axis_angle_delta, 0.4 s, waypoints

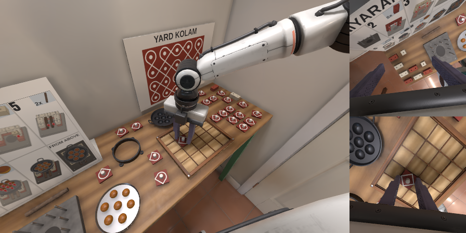R 430 -137 33, 0 0 -100, -66 -75 0, 40. L 276 430 238, 0 0 -100, 0 -100 0, 128. Base. Head -16 45. Camera 148 -22 450, 68 -19 -71, -27 -96 0

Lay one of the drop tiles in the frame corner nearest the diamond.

right position: 0.0 -1.5 2.0; rotation: 0.00 0.00 1.00 2.6
base: 0.0 0.0 0.0
